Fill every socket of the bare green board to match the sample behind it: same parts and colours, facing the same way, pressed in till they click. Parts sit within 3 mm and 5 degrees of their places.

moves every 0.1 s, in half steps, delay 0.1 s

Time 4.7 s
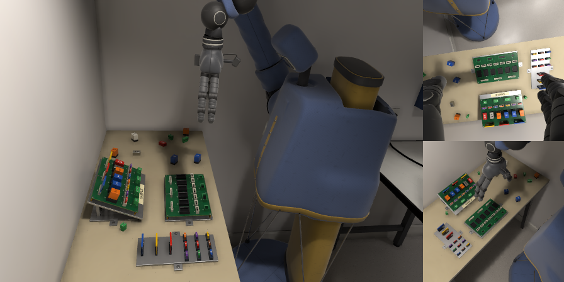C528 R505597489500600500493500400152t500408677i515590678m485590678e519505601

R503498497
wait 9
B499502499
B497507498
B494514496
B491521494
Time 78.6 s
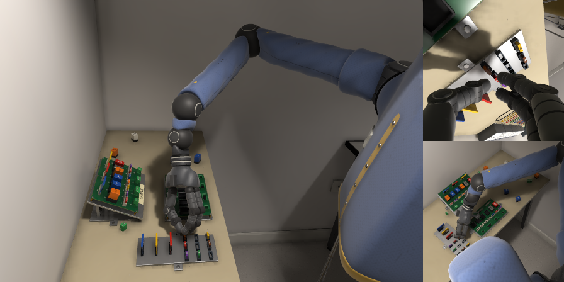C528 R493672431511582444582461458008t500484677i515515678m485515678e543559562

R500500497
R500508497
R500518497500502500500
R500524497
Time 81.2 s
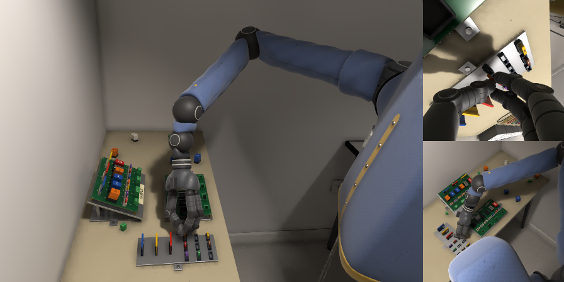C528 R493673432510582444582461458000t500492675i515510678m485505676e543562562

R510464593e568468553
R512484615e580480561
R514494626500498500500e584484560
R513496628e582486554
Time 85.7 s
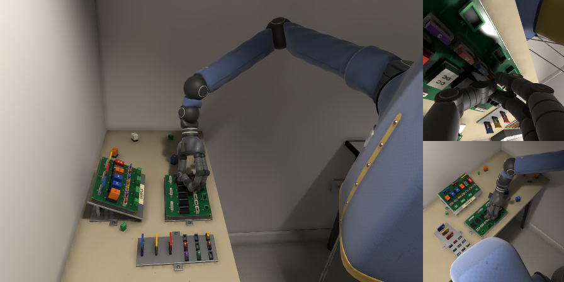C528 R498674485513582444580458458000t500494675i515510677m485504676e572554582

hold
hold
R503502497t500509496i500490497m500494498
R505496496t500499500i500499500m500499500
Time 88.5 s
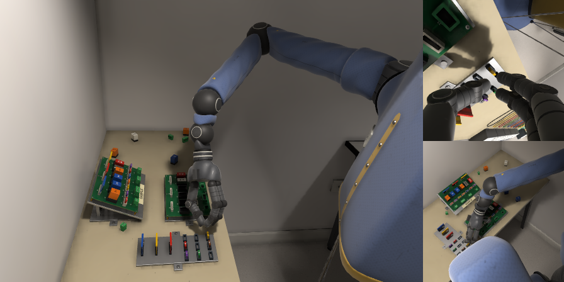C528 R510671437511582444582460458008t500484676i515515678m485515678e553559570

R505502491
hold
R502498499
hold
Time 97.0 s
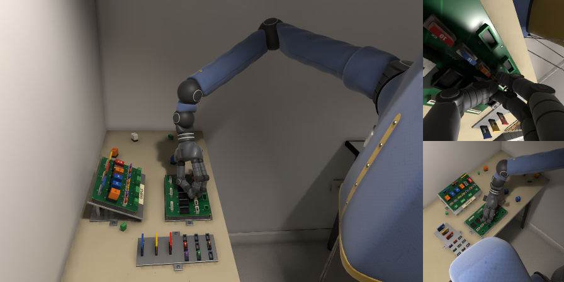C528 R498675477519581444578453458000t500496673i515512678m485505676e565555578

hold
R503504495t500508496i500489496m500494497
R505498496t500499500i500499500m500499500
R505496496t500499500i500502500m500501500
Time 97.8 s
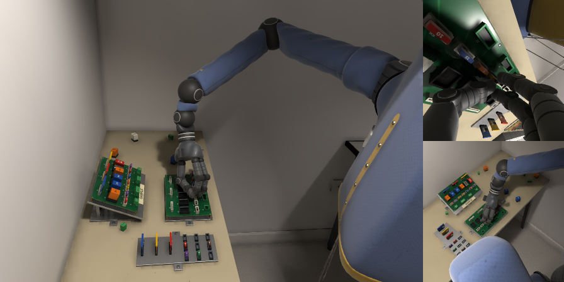C528 R498674476519581444578453458000t500492674i515515678m485508676e566554578

Rt500497501i500499500m500502501
Rt500495502m500504501
R499498498t500494503m500504502
Rt500494502i500501500m500505502
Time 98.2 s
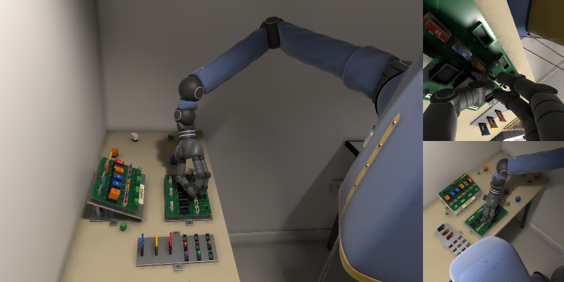C528 R499672476519581444578453458001t500489675i515514678m485510677e567553579

R500492497i500501500
R502486493
R501482473500500503500
R501484448499500506500t500499500m500501500
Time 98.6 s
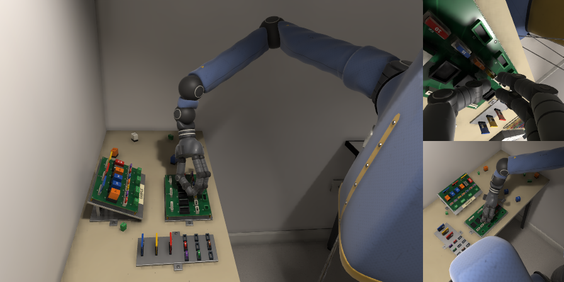C528 R498671476518581444578453458008t500484676i515515678m485514678e567553579

R499490415499500511500e478506490
R499494389499500514500
R499496373498500517500
R499500371497500518500e454532470
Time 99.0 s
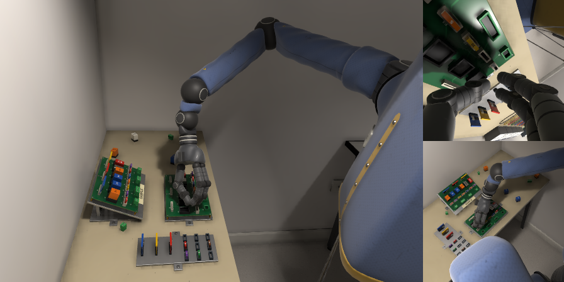C528 R498669457512582444581459458009t500483676i515515678m485515678e562554576

R497500372497500518500e448526465
R500500372496502517500e445528460
R500498372497502518500e443528456
R499502381497500518500e443528454
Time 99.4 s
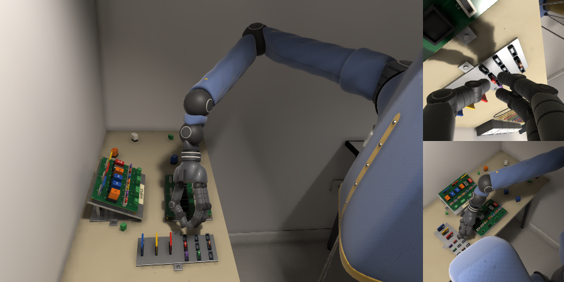C528 R497670431502582443585469459009t500483676i515515678m485515678e550559567

R500508406497500513500
R499510433498502510500
R502508465
hold
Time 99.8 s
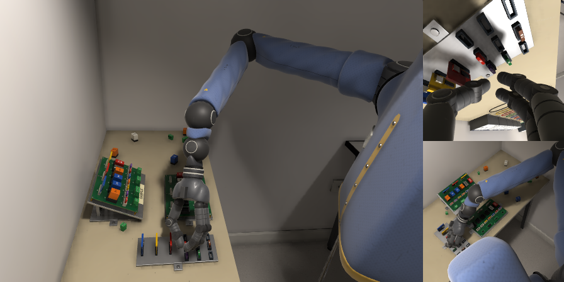C528 R496672414495582442588476459009t500483676i515515678m485515678e539563558

R500498497498500501500
hold
R500500497
R500510497
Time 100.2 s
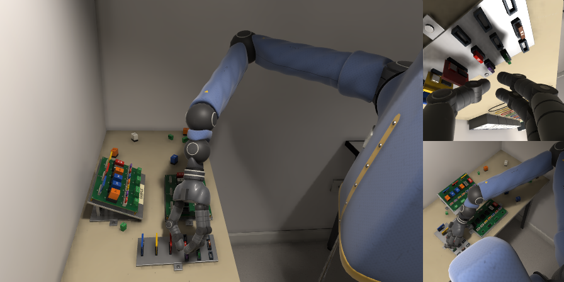C528 R496672414495581442588476459009t500483676i515515678m485515678e539565558

R502520499500498500500
R503526497
R503524497
R503516497
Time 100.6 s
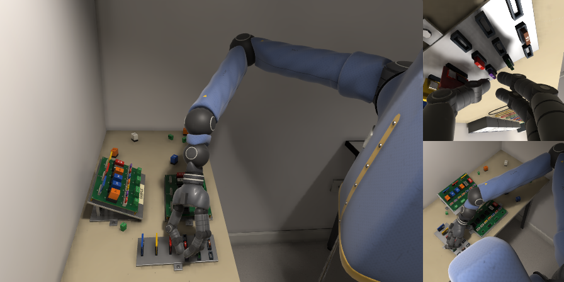C528 R496676413496581441588476460009t500483676i515515678m485515678e538567557

hold
hold
hold
Rt500503501i500495500m500495500
hold
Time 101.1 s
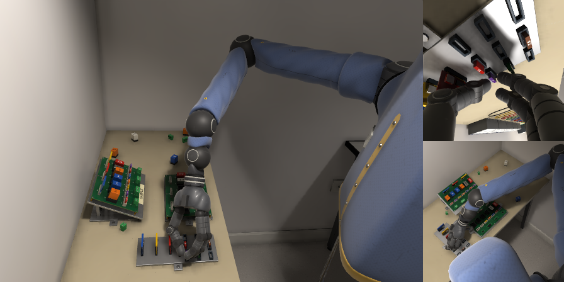C528 R496677414495581442588477459008t500485676i515515678m485515678e538569557

Rt500504500i500495500m500495500
Rt500505500i500495500m500495500
Rt500502499i500498499m500498499
R503498497t500506498i500495498m500496498
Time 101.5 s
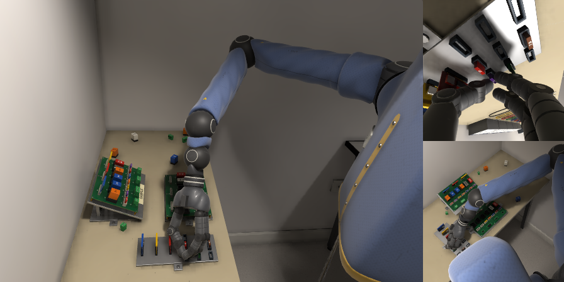C528 R496678414495581442588476459000t500489677i515510679m485509678e538569557

Rt500509495i500492496m500494496
Rt500510495i500491496m500493497
Rt500509496i500490496
hold
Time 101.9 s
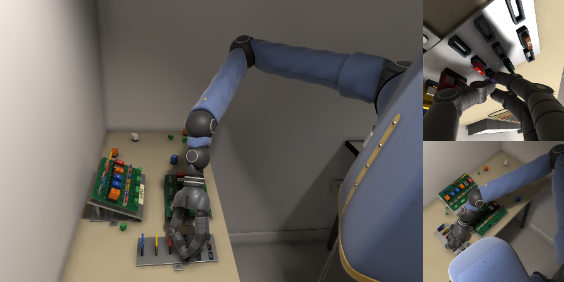C528 R496678414495581441588476460000t500492675i515510678m485505676e538569557

hold
R500482497e503486503
R501466502e505472506
R503452519502500499500
R507452543502500496500
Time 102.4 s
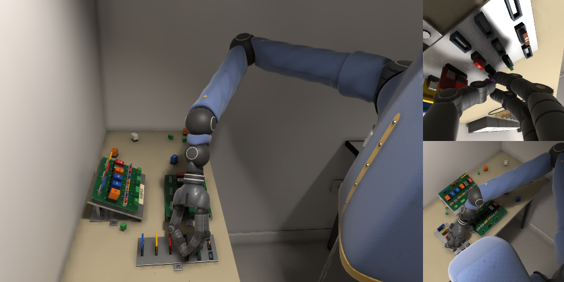C528 R496674414495581441588476459000t500492675i515509678m485504676e539566558

R506460576501500492500
R507476599501500489500e567470559
R507486611501500489500e573474556
R507488611502500490500e573478554
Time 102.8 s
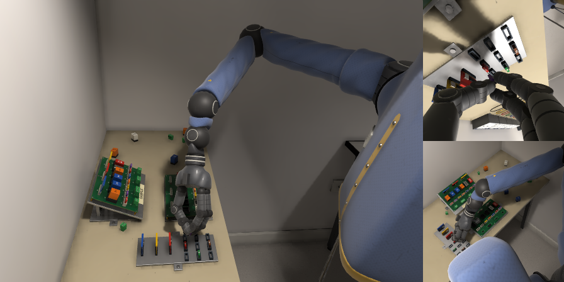C528 R498667428499582442587472459000t500492675i515509678m485504676e549559567

R507490611502500490500e571478548
R508492610503500487500
R507496609503500487500
R506504601504500489500
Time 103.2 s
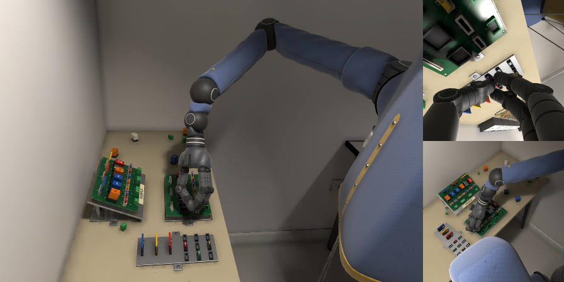C528 R499665452504582442584466458000t500492675i515509678m485504676e564554577

R505518571
R504526539502498496500e508506504
R503522513e498504501
R500508503
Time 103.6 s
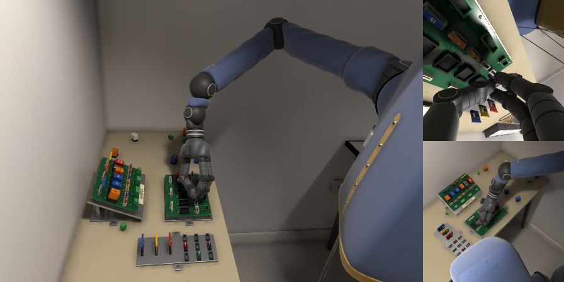C528 R501668467509582443583462458000t500492675i515509678m485504676e571554581

hold
hold
hold
hold
R502506499
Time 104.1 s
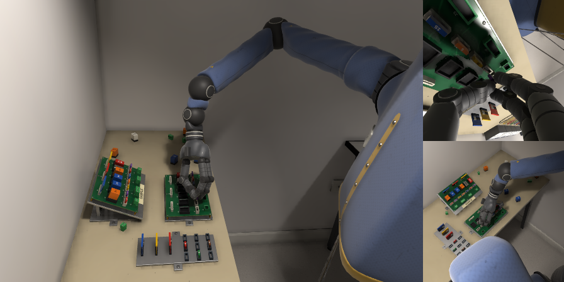C528 R501669468509582443583462458000t500492675i515509678m485504676e571554581

R502512499
R503516497
R502514499
R500508497
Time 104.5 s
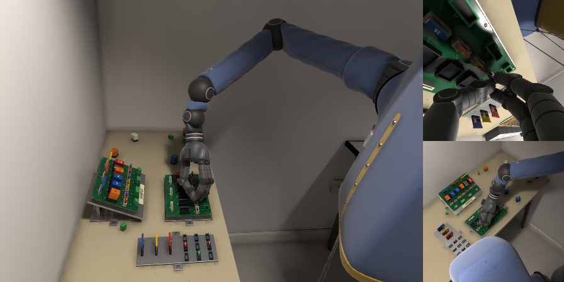C528 R501671468509582443583462458000t500492675i515509678m485504676e570555581

hold
hold
Rt500507497i500489495
Rt500509496i500487495m500494498
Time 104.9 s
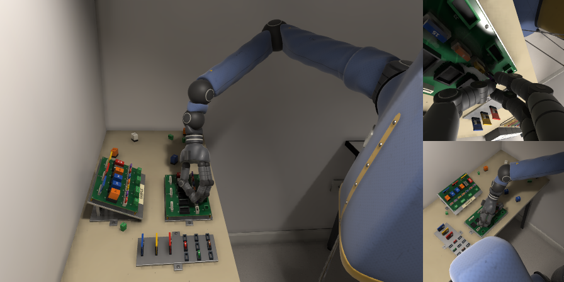C528 R501673468509582443583462458000t500492675i515510678m485504676e570556581

R499500498t500516492i500482492m500488495
R496502498t500517491i500481491m500487494
Rt500518491
R496502498t500517491i500480490
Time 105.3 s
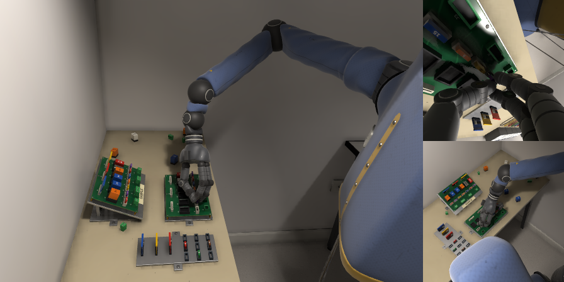C528 R500673468509582443583462458000t500493675i515509678m485503676e570556580

hold
hold
hold
R497504500496500501500
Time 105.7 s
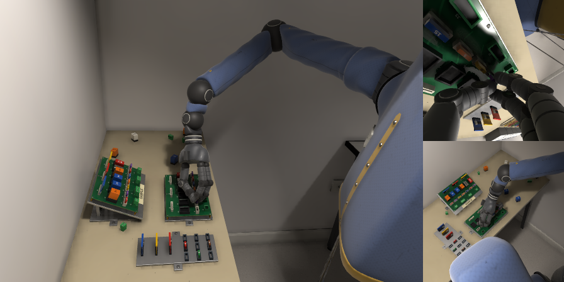C528 R500673468510582443583462458000t500494675i515510678m485503676e569556580

R496506501490500501500
R496508501486500499500
R497510500486500499500
hold
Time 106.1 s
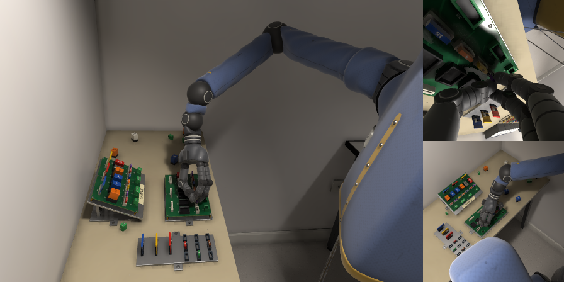C528 R500673468510578439582459461000t500494675i515510677m485503676e571559581

R499506498
hold
hold
R501506494
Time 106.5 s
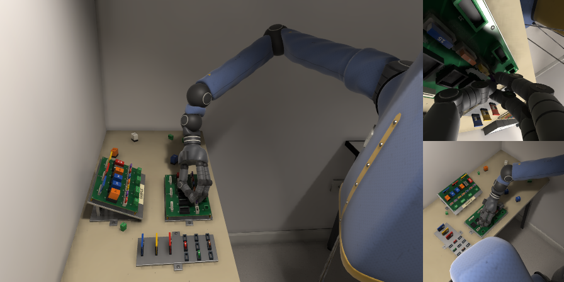C528 R500674469511576436582457462000t500494675i515510677m485503676e572560582

R501510494500500500500
R499514493501500494500
R499514493501500489500
R498510494501502492500t500518490i500481492
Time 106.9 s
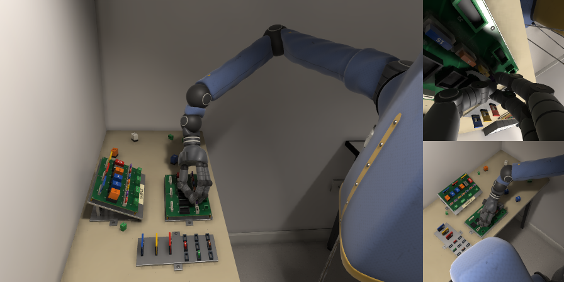C528 R500675468512576436581455462000t500494675i515510677m485503676e571561581

hold
hold
R503504495t500513493i500485495m500491496
R503498495t500505498i500495499m500497499
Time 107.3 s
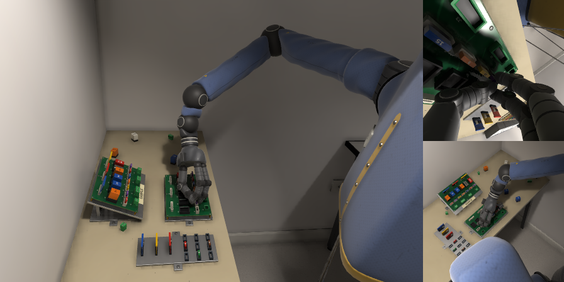C528 R500675469515575436579452462000t500495674i515511677m485503676e569561580

R503496495t500499500i500501500m500501500
R503496495t500498500i500502500m500502500e502494499
R503490495500500500500t500497500i500504500m500503500
R502482496m500503500
